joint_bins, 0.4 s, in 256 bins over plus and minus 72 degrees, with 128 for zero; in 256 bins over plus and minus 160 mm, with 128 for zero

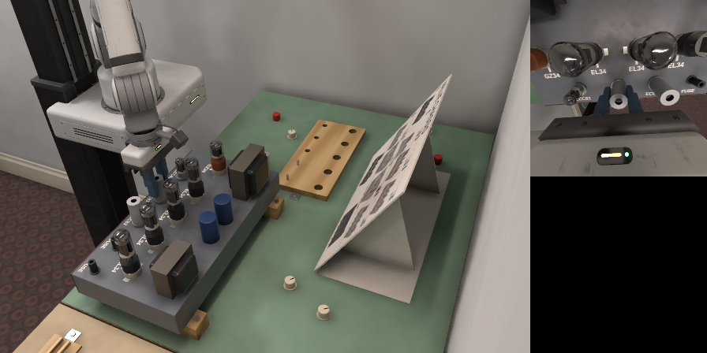R joints 46 20 133 1 26 -46, 321 -268 128, 1 0 -100, -1 -100 0, 27. Torso joints 533. Base. Camera 902 -896 795, -36 69 -62, 90 42 -6

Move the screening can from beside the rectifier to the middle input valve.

128 128 128 128 128 127 92 129 128 128 128
